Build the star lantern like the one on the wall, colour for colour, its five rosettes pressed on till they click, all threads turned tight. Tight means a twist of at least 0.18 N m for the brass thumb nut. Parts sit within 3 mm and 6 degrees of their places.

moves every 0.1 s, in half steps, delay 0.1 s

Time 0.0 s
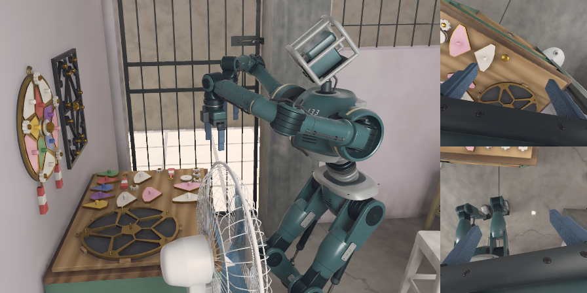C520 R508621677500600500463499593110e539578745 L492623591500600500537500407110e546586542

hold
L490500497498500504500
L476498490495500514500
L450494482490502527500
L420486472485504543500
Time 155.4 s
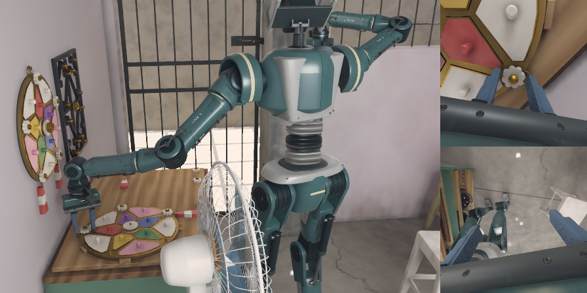C520 R604577697500600500590499544110e673534672 L385679549500600499411499455042e460611547

L507466512500512500500
L513462528500528500500
L519468553500552500500
L526480577500574500492e511506492
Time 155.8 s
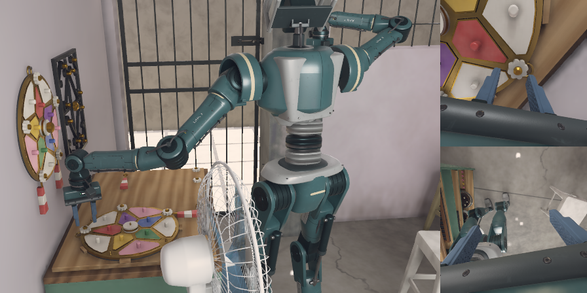C520 R604577697500600500590499544110e673534672 L387673552499600499406499465042e462611544

L531492594502590499500e508506497
L530498599502596499500e498500501
L527498599502598499500
L524500601502598499500
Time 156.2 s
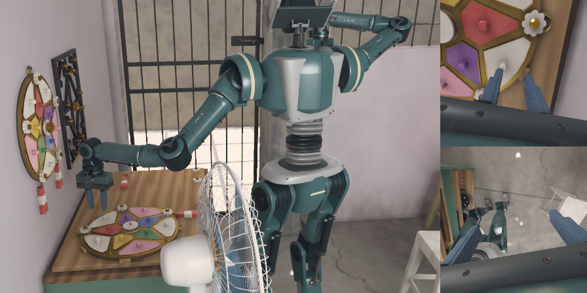C520 R604577697500600500590499544110e673534672 L393670571499600499404500527034e463611542

L521500601502598499500
L519500600502598499500
L516500600503598500500
L512500598503598500500e465490543
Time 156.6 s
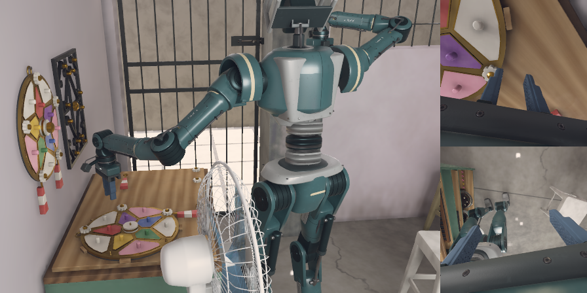C520 R604577697500600500590499544110e673534672 L398670592500600499447501585034e457608546

L509498597500598500500e466496555
L505498598500598500500e467498564
L502500598503598500500e471504568
L499502597503598500500e478510575
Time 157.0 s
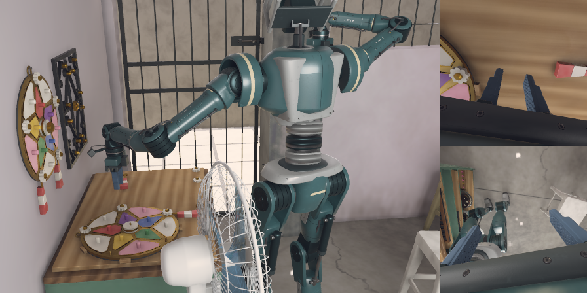C520 R604577697500600500590499544110e673534672 L400670611500600499509501600034e449606558

L496506597501598502500e484512583
L493510596501598502500e489512590
L491516593501594502500
L488520583501586502500
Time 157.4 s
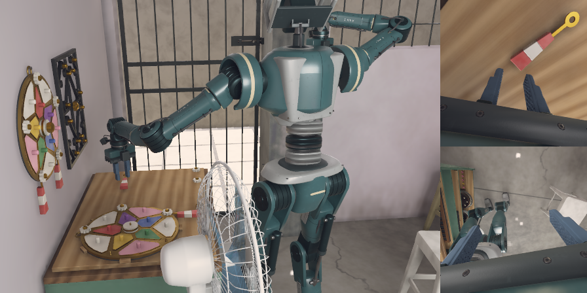C520 R604577697500600500590499544110e673534672 L399672634500600499579501561034e445608576

L490518561501564502500
L494512536500538500500
L497506517500518500500
L499502506501506502500
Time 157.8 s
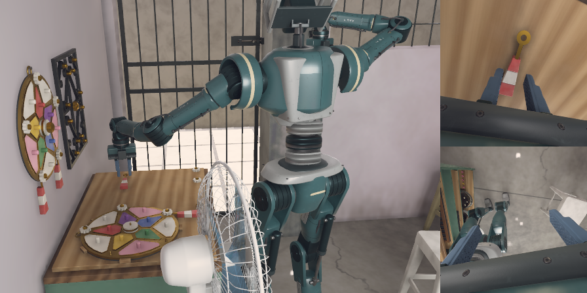C520 R604577697500600500590499544110e673534672 L397675647500600499598501519034e445609591

hold
hold
L497512500502500499500
L497524500502502499500
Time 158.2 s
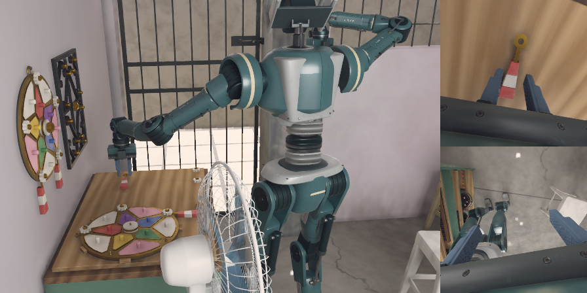C520 R604577697500600500590499544110e673534672 L397676648499600499599501514034e445609592

L500530500
L499528498
L499520498
L500510500
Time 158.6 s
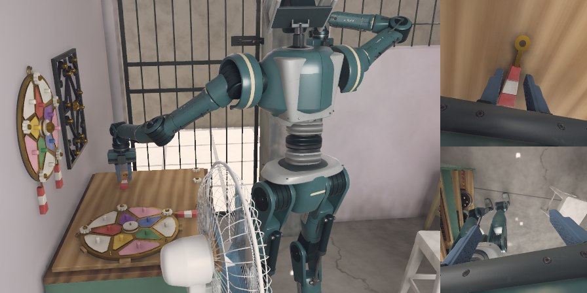C520 R604577697500600500590499544110e673534672 L396681648500600500599500513034e446610594

L501504502
hold
hold
L500500500500500500466
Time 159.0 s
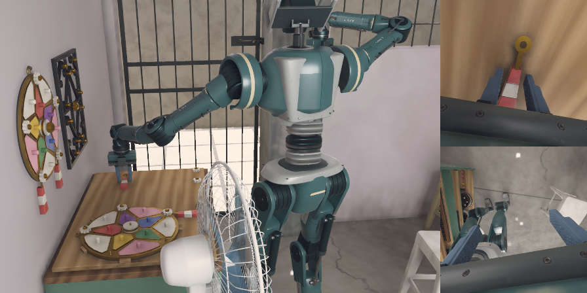C520 R604577697500600500590500544110e673534672 L396683648499600500599501513034e446610595

hold
hold
hold
hold
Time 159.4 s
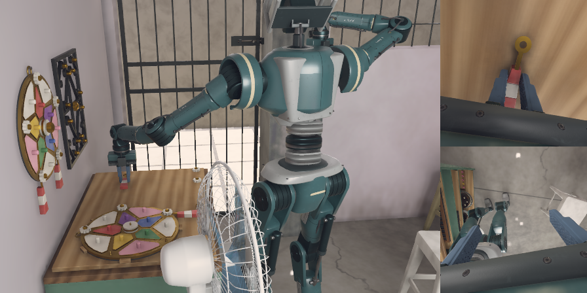C520 R604577697500600500590500544110e673534672 L397683648499600500599501513020e446610595

hold
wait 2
L507488485500496500500
L516474468500488500500
L532460439500478500500e497496404
